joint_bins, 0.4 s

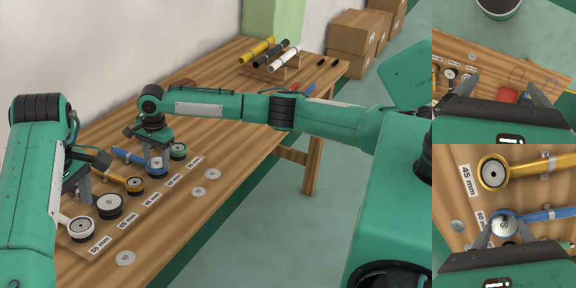R joints 68 34 -63 59 67 -92 119, 748 -347 862, -1 -1 -100, 99 -15 -1, 59. L joints 101 34 -84 91 -81 101 -123, 622 166 1118, 0 0 -100, 0 100 0, 110. Torso joints 629. Camera 156 599 1681, 32 -76 -56, -92 -40 2

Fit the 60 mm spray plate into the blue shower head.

128 128 128 127 128 128 127 128 128 128 128 128 128 128 128 255 128
